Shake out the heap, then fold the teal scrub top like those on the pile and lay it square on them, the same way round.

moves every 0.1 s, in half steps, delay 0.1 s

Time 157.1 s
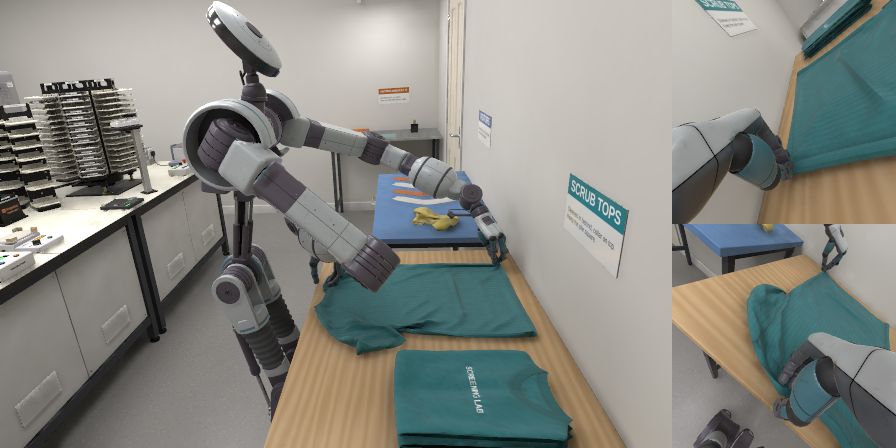C520 R476685604476597498597524506025t521536653i530581654m506582654e513621500 L636683624522597489473517595000t521449653i531439654m507437654e531588704

R488504501t500504500i500495500
R490504501t500503500m500496501
R490504501t500504500i500496500m500495500
R488506501t500504500i500496500m500495500
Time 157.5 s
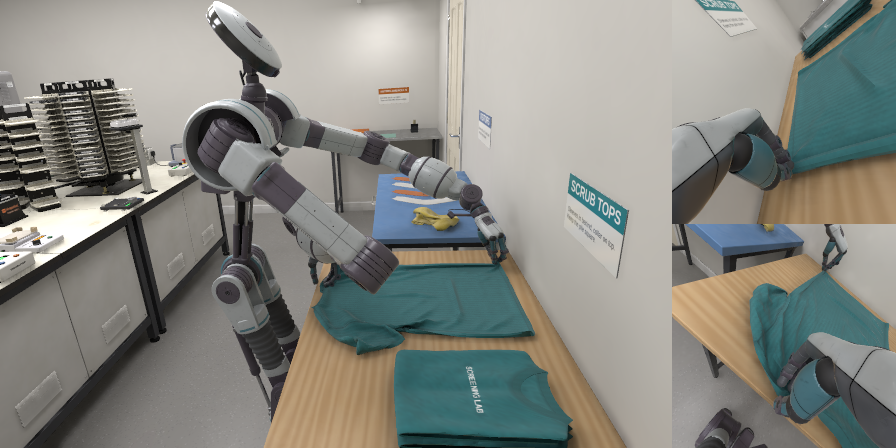C520 R474685604476597498597524506016t522540653i530576655m506577654e512622501 L636683624522597489473517595000t521449653i531439654m507437654e531588704

R488506501t500505499i500496499m500499499
R488504501t501515495i500490496m500495498
R490502501t500501500i500498500m500498500
R494488502t500499501e506496506
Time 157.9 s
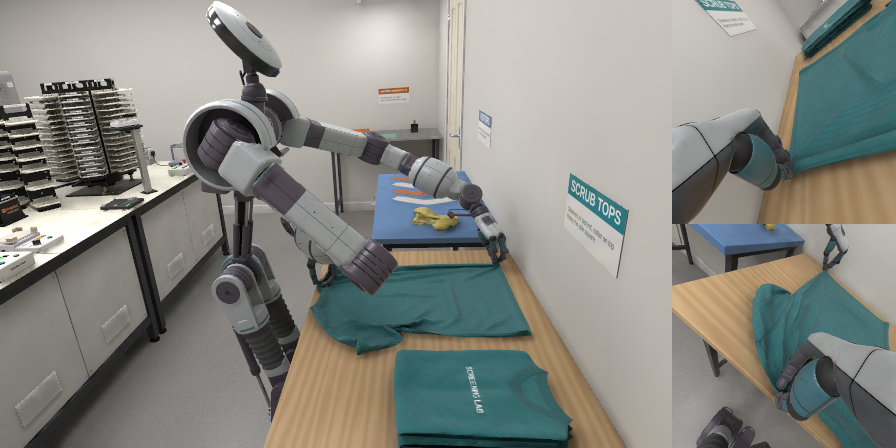C520 R472685605476597498597524506001t522550651i530568652m506573653e511624502 L636683624522597489473517595000t521449653i531439654m507437654e531588704

R504472502500498500500t499494502i500505502m500502501e514486507
R518454505500488498500t501512496i500493497m500497499e528468506
R526448508500480498500t503525491i500484494m500492497e538454502
R522462505500484498500t500498501i500500501m500498501
